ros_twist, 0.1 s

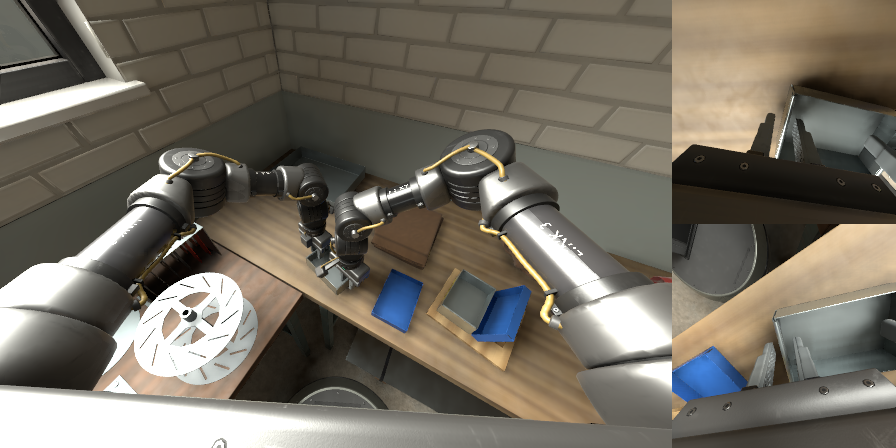R 451 -16 793, 0 -1 -100, 69 72 -1, 26. L 554 89 793, 1 0 -100, -70 -72 -1, 26. Base. Head 3 49. Camera 128 4 1422, 66 3 -75, 5 -100 0

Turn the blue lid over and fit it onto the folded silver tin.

right_twist: {linear: {x: 0.012, y: 0.001, z: 0.052}, angular: {x: 0.00, y: 0.00, z: 0.00}}
right_gripper: {position: 0.026}
left_twist: {linear: {x: -0.005, y: 0.002, z: 0.052}, angular: {x: 0.00, y: 0.09, z: 0.01}}
left_gripper: {position: 0.026}
cmd_vel: {linear: {x: 0.000, y: 0.000}, angular: {z: 0.00}}
head: {pan: 0.00, tilt: 0.00}
